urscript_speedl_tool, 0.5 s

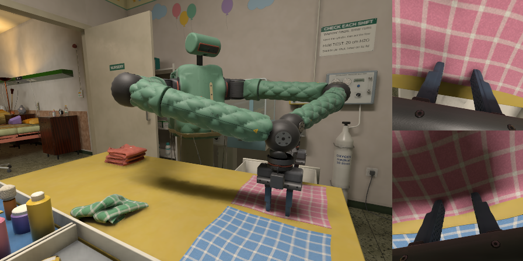R 223 310 517, 0 100 0, 86 0 -51, 40. L 335 309 707, -1 100 0, -86 -1 52, 40. Base. Camera 1143, 0 16 99, 100 2 0

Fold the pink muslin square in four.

speedl(in_tool([0.000, 0.000, 0.004, 0.00, 0.00, 0.00]), a=5) # right
rq_move(181) # right
speedl(in_tool([0.001, 0.000, 0.003, 0.00, 0.00, 0.00]), a=5) # left
rq_move(208) # left
set_base([0.000, 0.000, 0.000])
